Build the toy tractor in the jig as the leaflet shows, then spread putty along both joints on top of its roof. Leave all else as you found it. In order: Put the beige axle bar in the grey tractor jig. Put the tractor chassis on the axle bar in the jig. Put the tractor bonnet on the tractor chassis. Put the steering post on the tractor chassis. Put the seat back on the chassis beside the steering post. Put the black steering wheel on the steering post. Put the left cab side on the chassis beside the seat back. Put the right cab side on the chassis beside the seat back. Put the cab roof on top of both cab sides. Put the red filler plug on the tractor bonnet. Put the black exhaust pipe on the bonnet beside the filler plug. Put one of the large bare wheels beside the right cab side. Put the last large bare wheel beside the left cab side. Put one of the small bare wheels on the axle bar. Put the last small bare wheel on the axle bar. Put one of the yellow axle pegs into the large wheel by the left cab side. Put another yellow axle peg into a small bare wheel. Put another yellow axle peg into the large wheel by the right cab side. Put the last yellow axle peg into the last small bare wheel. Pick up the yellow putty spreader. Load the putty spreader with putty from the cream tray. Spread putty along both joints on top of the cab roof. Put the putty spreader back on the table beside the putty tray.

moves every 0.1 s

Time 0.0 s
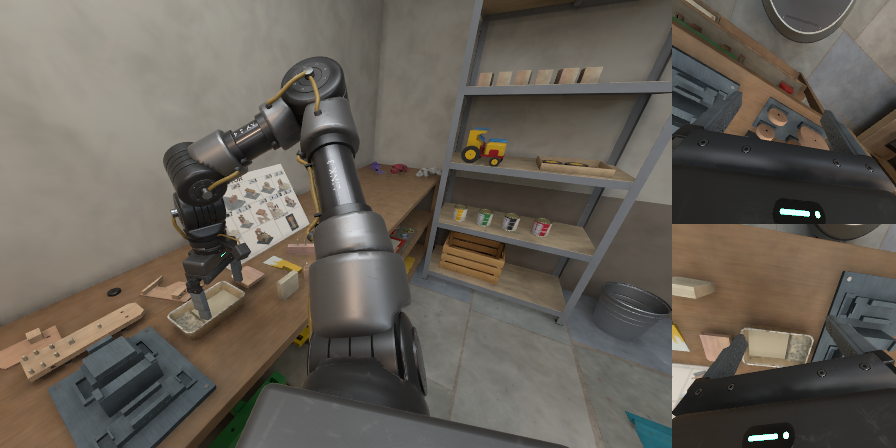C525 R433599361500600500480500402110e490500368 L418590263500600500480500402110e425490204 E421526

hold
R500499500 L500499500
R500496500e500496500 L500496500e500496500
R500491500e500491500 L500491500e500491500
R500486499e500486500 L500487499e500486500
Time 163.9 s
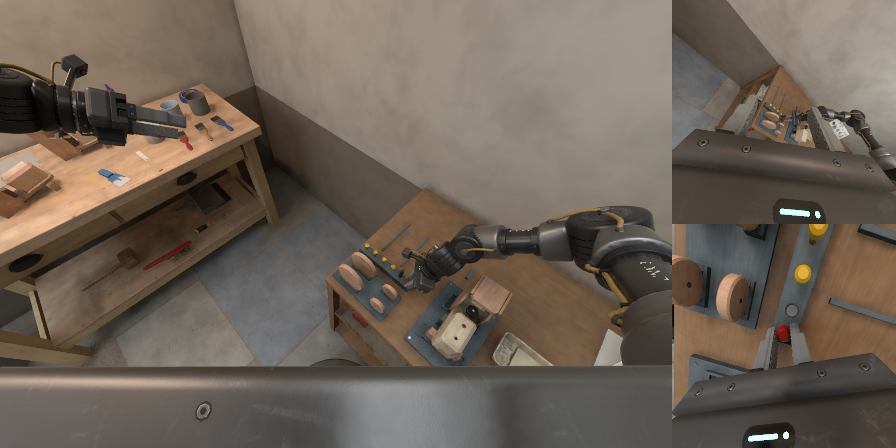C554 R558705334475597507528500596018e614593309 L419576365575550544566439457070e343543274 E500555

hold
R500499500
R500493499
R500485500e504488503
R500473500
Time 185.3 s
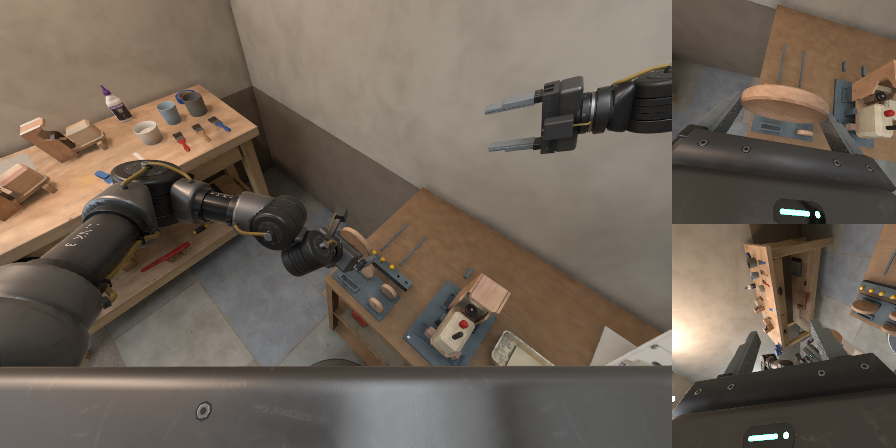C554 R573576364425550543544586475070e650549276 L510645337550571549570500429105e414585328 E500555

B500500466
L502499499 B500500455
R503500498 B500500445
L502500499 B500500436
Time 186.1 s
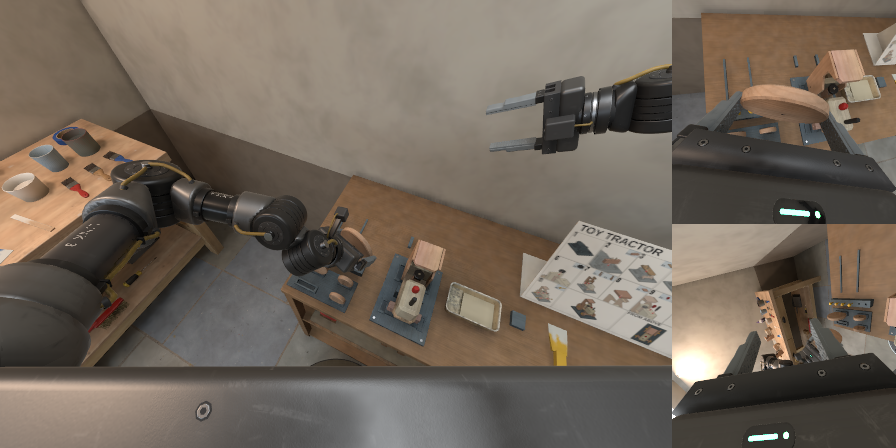C554 R573576364425550543543586475070e648549280 L511645337550571549570500428105e411585326 E500555

B500500416
B500500419
B500500422
B500500425
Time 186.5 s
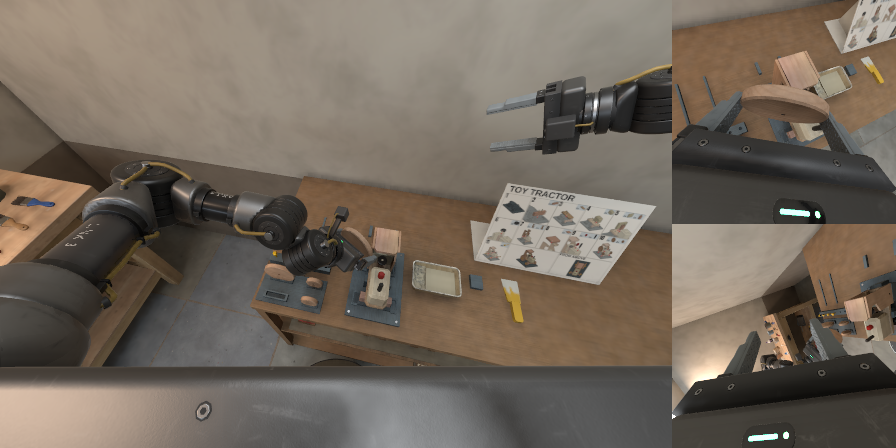C554 R574576364425550544543586474070e648549279 L511645337550571549570500428105e412585327 E500555

B500500433
R498500500 B500500440
R498500500 B500500450
B500500459
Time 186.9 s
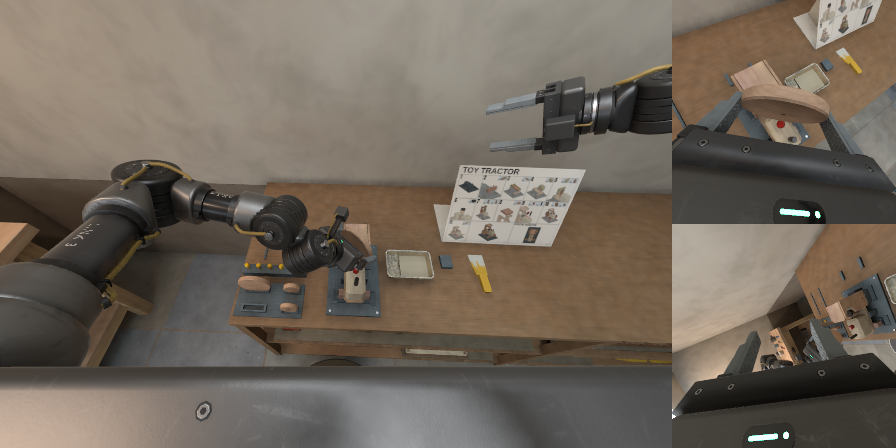C554 R573576364425550544543586474070e649549277 L511645337550571549570500428105e413585328 E500555

B500500471
R497500501 L498500500 B500500483
R496500501500499500500 L497500500
hold
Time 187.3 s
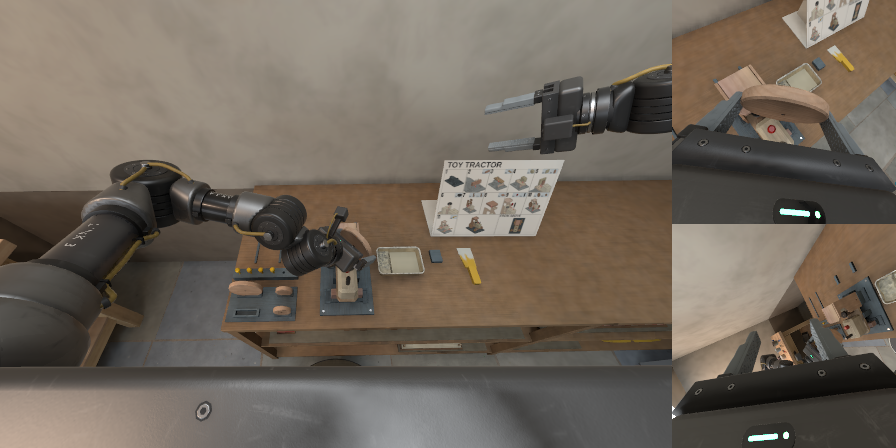C554 R573576364425550543543587475070e649549275 L510645337550571549570500428105e414585329 E500555

hold
hold
L500499499500499500500
hold
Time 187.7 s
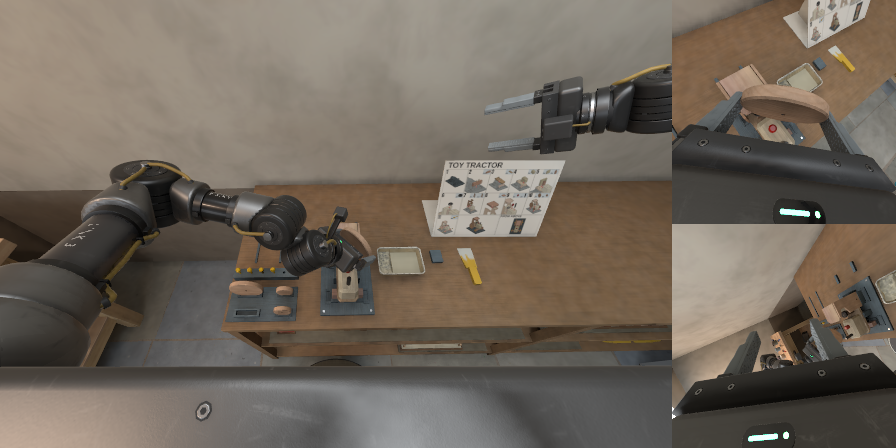C554 R573576364425550543543587475070e650549275 L510645337550571549570500429105e414585329 E500555

hold
R500499500 L500500500
hold
hold
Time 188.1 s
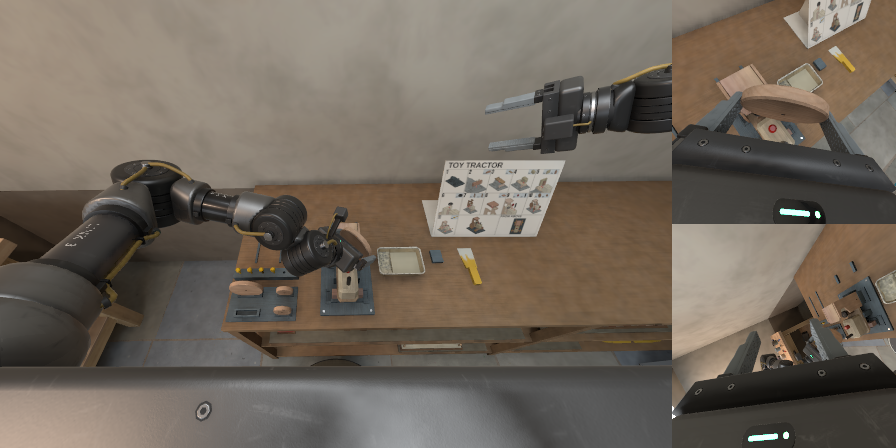C554 R573576364425550543543586475070e650549275 L510645337550571549570500429105e415585329 E500555

L491501499500501501500
L479503499499503502500
L462508500497508503500
L452514502495514504500
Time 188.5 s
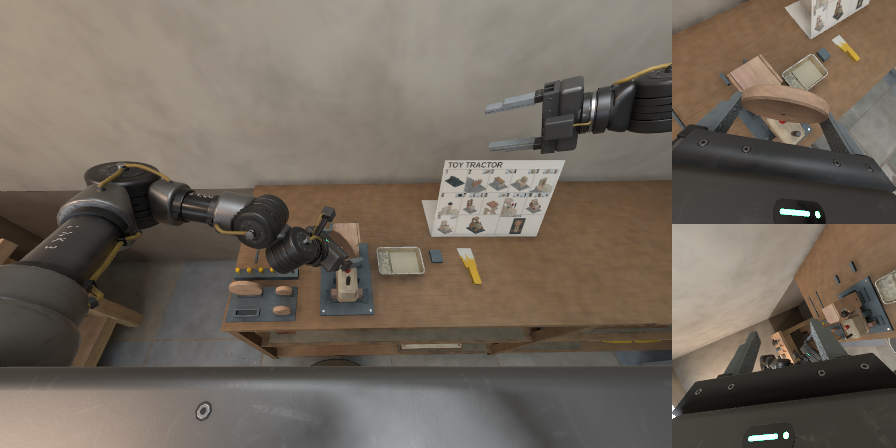C554 R573576364425550543543587475070e649549275 L500647337551574544565501424105e405584327 E500555

L457524508494521503500
L471532514495526501500
L480540521498527497500
L482546527501526494500
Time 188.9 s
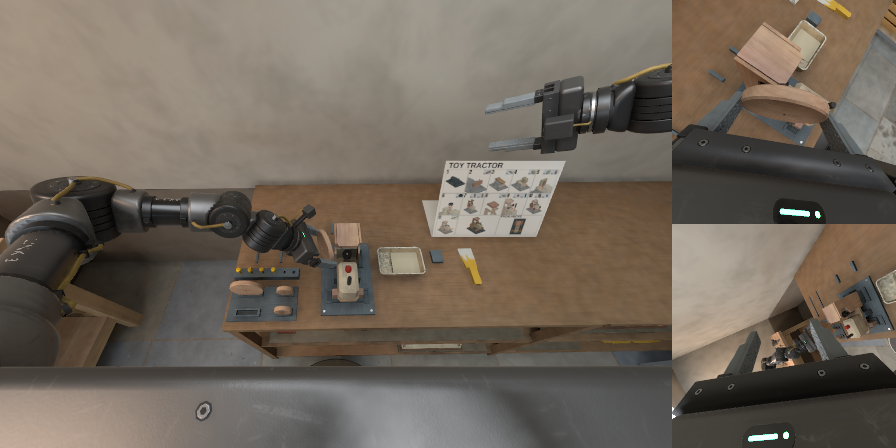C554 R573576364425550543543586475070e650549276 L489661343562576520535496406105e389585320 E500555

L485552529503523494500
L491553530504520495500e522520502
L502553528504517497500e540522509
L511550525503514498500e551523510
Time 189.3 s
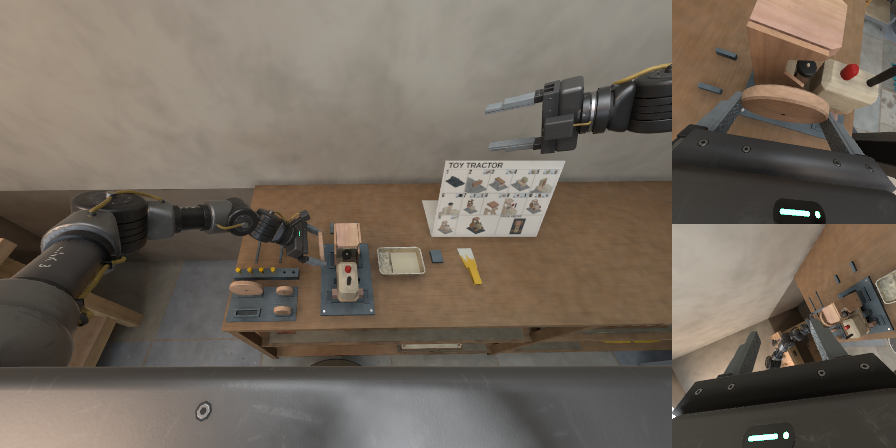C554 R573576364425550543543586475070e650549275 L487682355570571505508499400105e396593319 E500555

L516540519502509500500
L515526512502505501500
L511517505501502501500
L508512501
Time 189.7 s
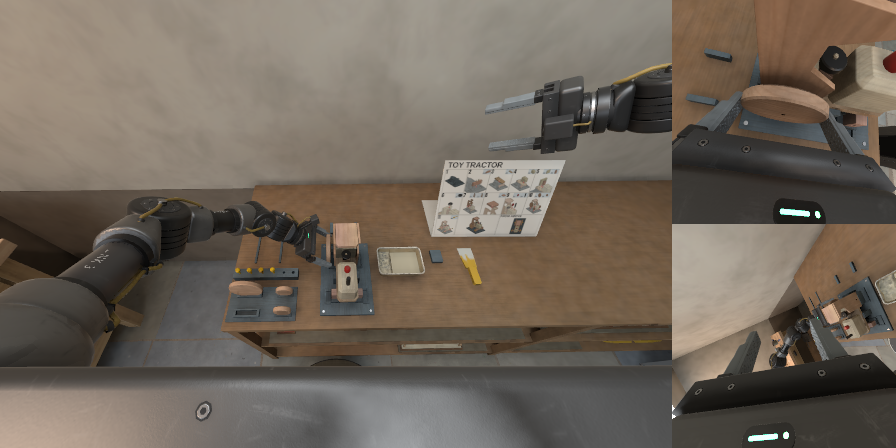C554 R573576364425550543543587475070e649549275 L491693359570571501501500400105e411600321 E500555

L504506500
L501502500
hold
hold
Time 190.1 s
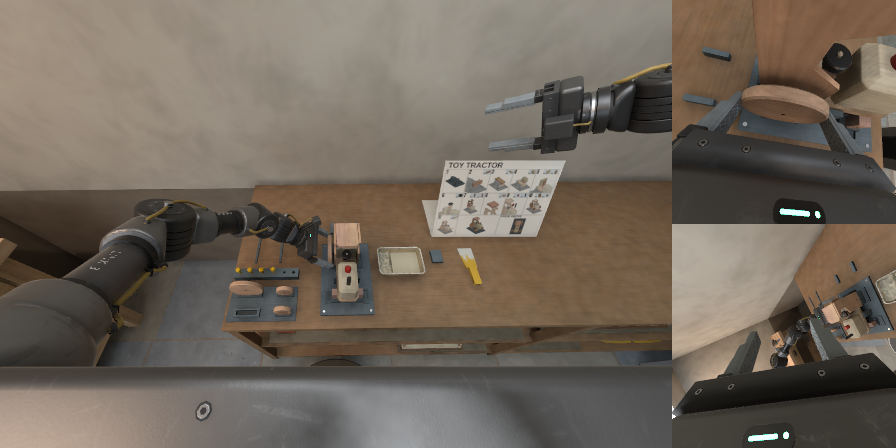C554 R573576364425550543543586475070e650549275 L493694359570571501501500400105e414601321 E500555

hold
L501500500
L503501500
L505503499
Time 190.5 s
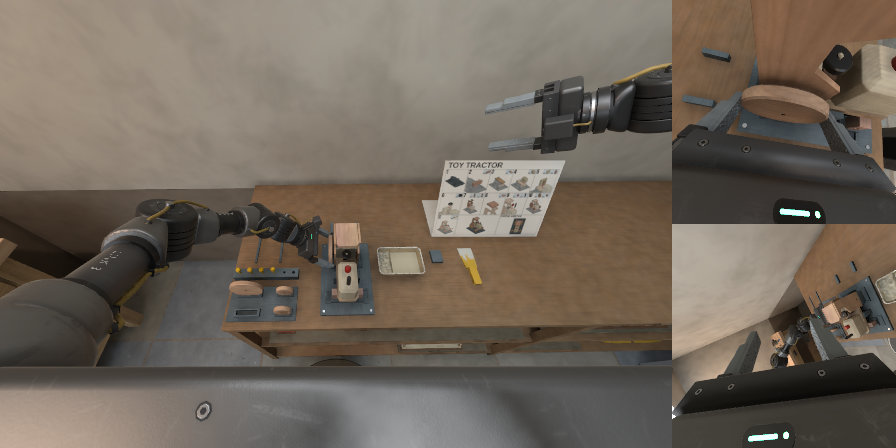C554 R573576364425550543543586475070e650549275 L494694359570571501501500400105e414601321 E500555

L505503499
L504504500
L502505500
L501506499
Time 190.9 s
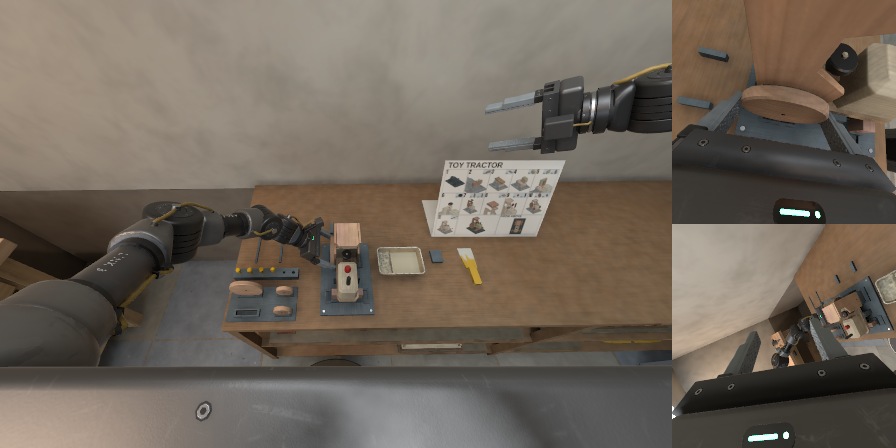C554 R573576364425550543543586475070e650549275 L495696359570571501501500400105e416603320 E500555

L501506500
L501506500
L501506500
L501506499
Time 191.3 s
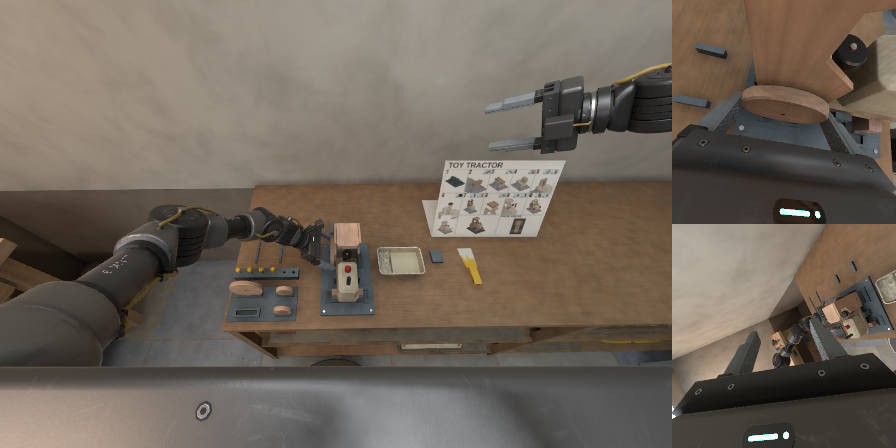C554 R573576364425550543543586475070e650549275 L495699359570571501501500400105e418604320 E500555

L501505499
L500500500
hold
hold
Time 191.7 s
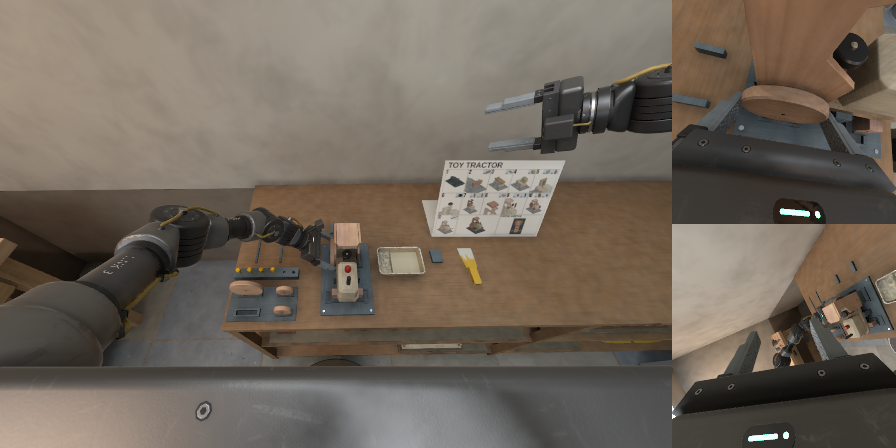C554 R573576364425550543543586475070e650549276 L495699359570571501501500400105e419605320 E500555

hold
hold
hold
L501500500500500500510
hold
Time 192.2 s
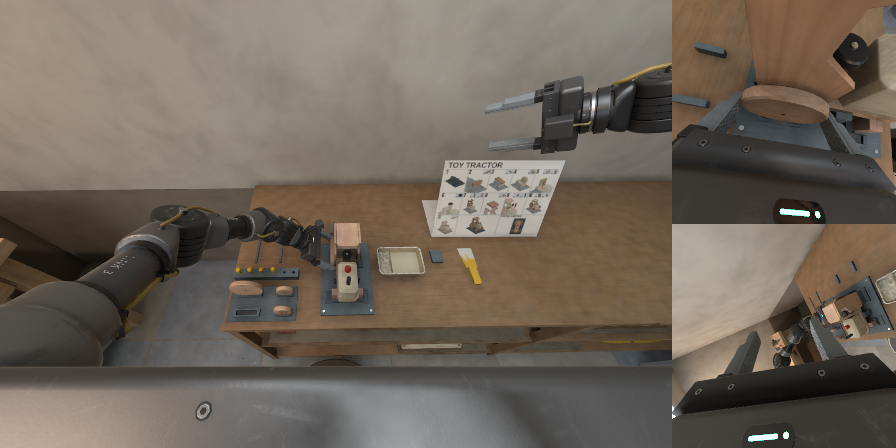C554 R573576364425550543543586475070e650549276 L495699359570571501501500400105e419605320 E500555

hold
hold
L500499499
L500492499
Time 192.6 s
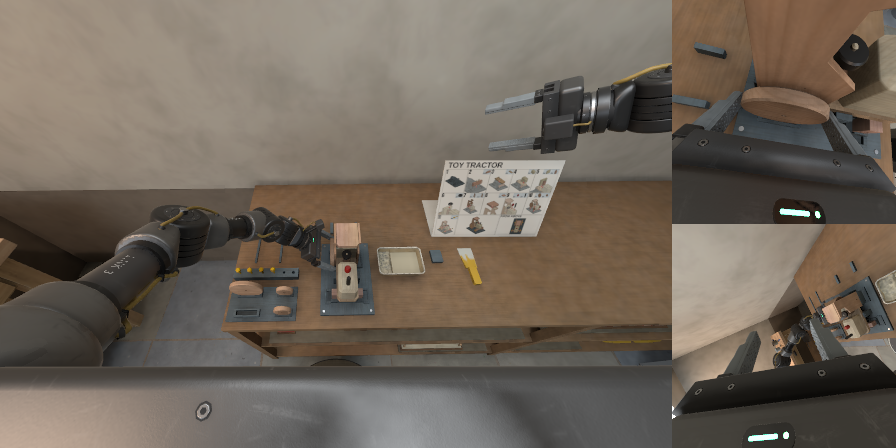C554 R573576364425550543543587475070e650549275 L495699359570571501501500400110e419604319 E500555

L500483500
L500469500
L499458500
L496455500499499499500
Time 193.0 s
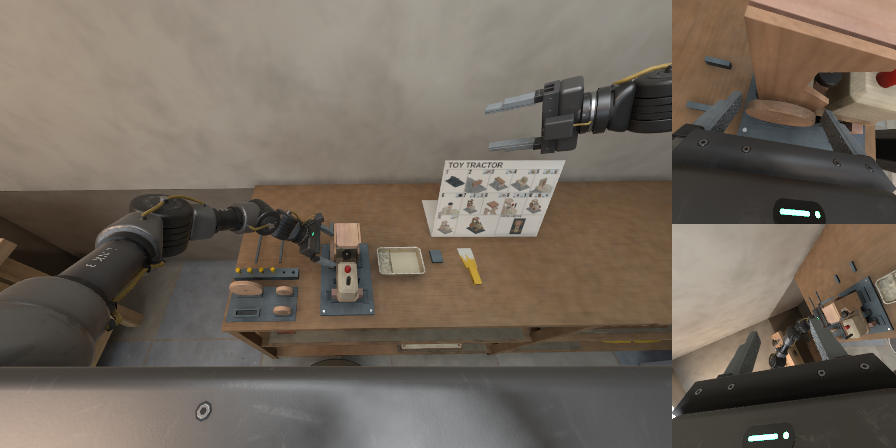C554 R573576364425550543543587475070e650549275 L495688359570571501501500400110e411598322 E500555

L493457500498497499500
L484458500497493498500
L474454502495489497500
L464451503493486496500
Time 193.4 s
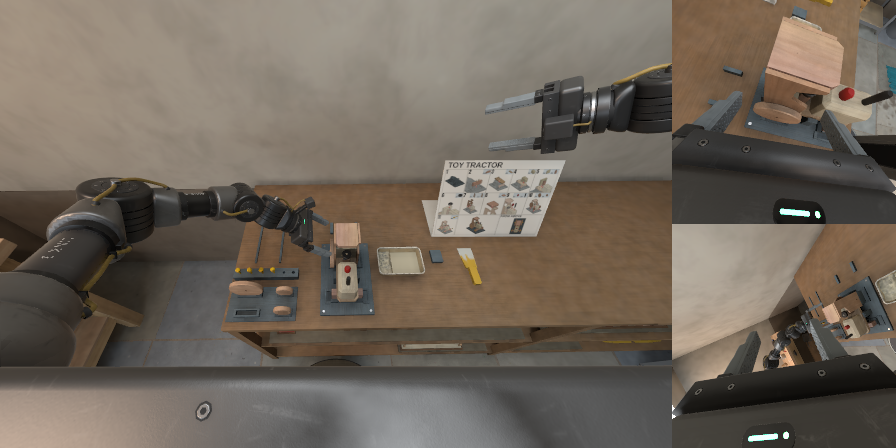C554 R573576364425550543543587475070e649549275 L489670359571570505511496401110e396588322 E500555

L461448503493485496500
L460446503493485495500
L460444503492484495460
L461445502491484494500
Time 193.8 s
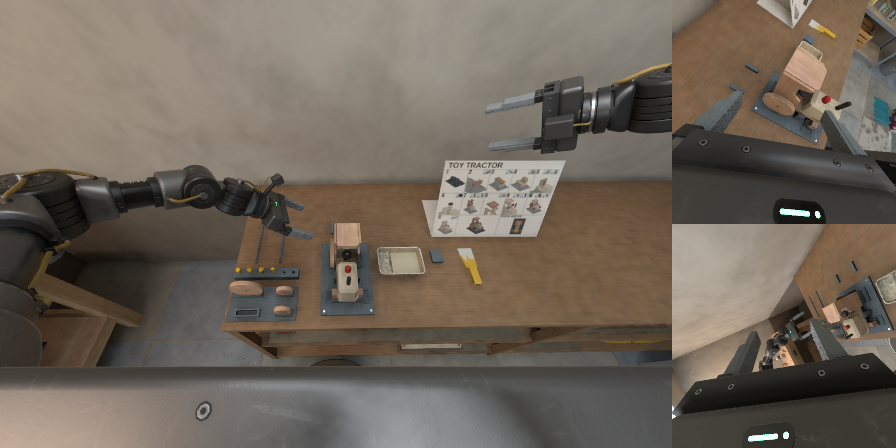C554 R573576364425550543543587475070e650549275 L473649361573566514532485406110e377577315 E500555

L461445503492485494500
L460446503492485493500
L459445503492485493500e466471472
L460446502492485493500
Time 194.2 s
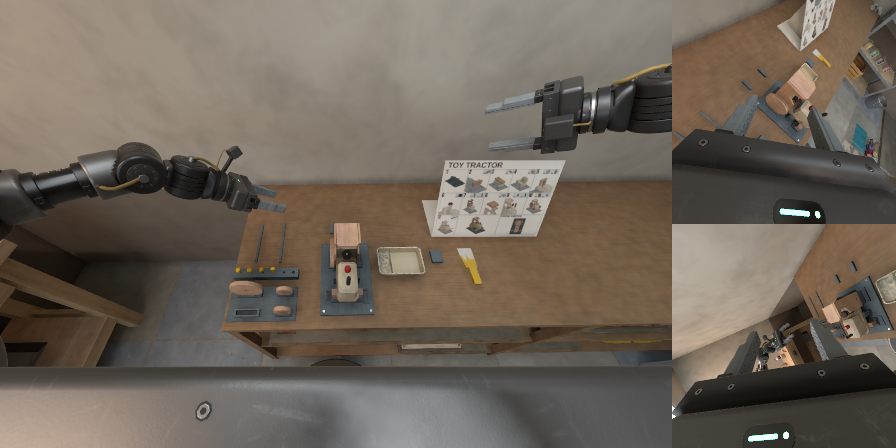C554 R573576364425550543543587475070e650549275 L457626362575562523549472418070e361567303 E500555

L460445503492485493500
L460445503492486492500
L460445503492486491500
L460445503492486491500
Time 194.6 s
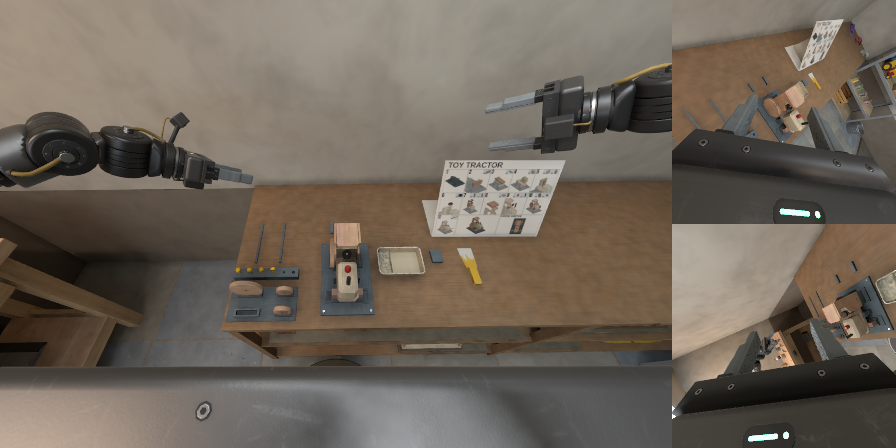C554 R573576364425550543543587475070e650549275 L441604363576557533561458433070e350557290 E500555

L460446503492486491500
L461446503492487491500
L463449503492488491500
L471460502494490493500
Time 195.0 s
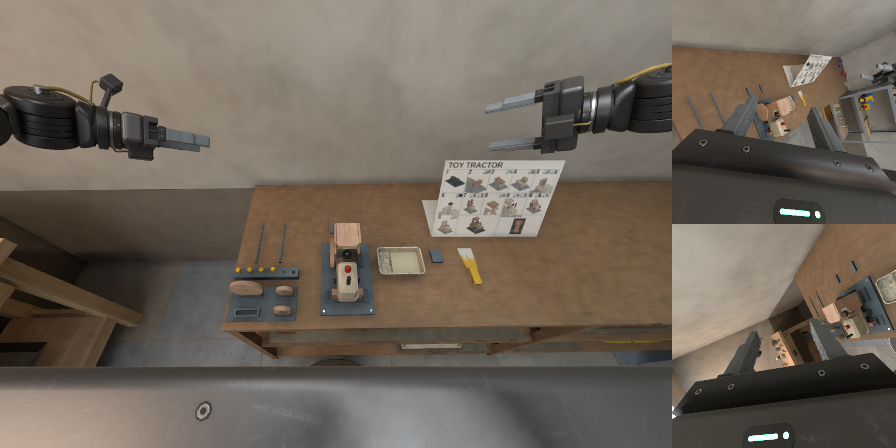C554 R573576364425550543543587475070e650549276 L425583364575552541566443450070e344551279 E500555

L481474502496493495500
L491488501
L497495501
hold
